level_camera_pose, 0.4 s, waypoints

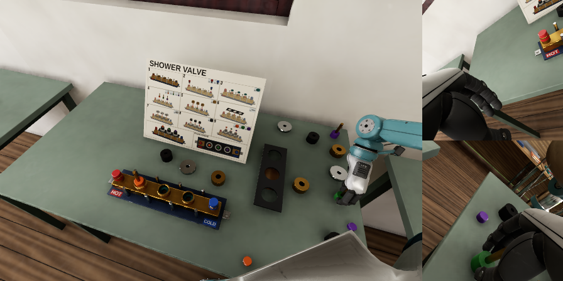R 413 593 276, 0 100 0, -45 0 -90, 24, tips 16 27 125, 24 66 125, 7 66 125. L -471 442 90, 0 100 0, 18 0 -98, 29, tips 15 -25 124, 24 -69 125, 7 -69 126. Base. Head -19 50. Camera 621, 0 77 64, 100 0 0
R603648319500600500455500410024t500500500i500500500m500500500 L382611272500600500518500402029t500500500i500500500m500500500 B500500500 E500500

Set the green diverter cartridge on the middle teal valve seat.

R603648319500600500455500410007t501514496i499495498m500495498
